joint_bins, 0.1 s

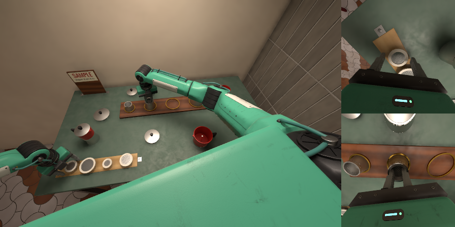R joints 56 16 -63 69 55 -91 46, 678 -92 76, 0 1 -100, -2 -100 -1, 22. L joints 82 66 -122 111 -111 55 89, 448 386 32, 1 0 -100, 60 -80 1, 73. Torso joints 785. Base. Camera 123 -24 715, 53 -21 -82, -36 -93 0

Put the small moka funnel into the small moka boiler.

128 128 128 127 128 128 128 56 128 128 128 128 128 128 128 169 128 128 128 128
